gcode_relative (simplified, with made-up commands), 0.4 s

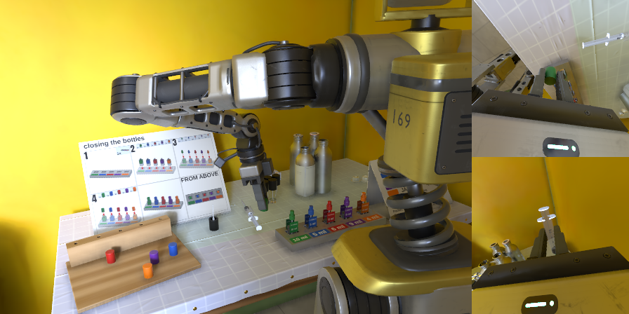R 539 -291 1045, 100 0 -2, 0 -100 0, 15. L 307 221 883, -8 -19 -98, 93 -36 0, 21. Base. Camera -532 367 1293, 94 -9 -31, -11 -99 -4

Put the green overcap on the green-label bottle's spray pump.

T1 G91 G1 X0.0 Y0.0 Z0.0 A0.0 B0.0 C0.0 S0.0
T2 G91 G1 X23.7 Y-71.3 Z0.2 A0.0 B0.0 C0.0 S13.0
